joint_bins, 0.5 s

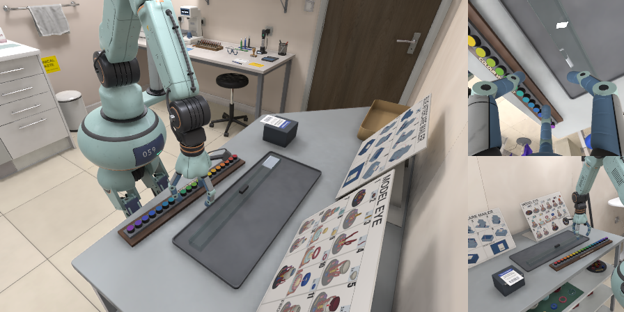R joints 17 29 113 3 32 48, 424 -133 87, -1 0 -100, 38 -93 0, 77, tips 0 -46 147, 40 23 147, -40 23 147. Torso joints 300. Base. Camera 798 -527 604, -44 69 -58, 84 55 2

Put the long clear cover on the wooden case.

107 133 116 123 135 82 138 128 128 128 128 128 128 128 128 128 128 128 128 128
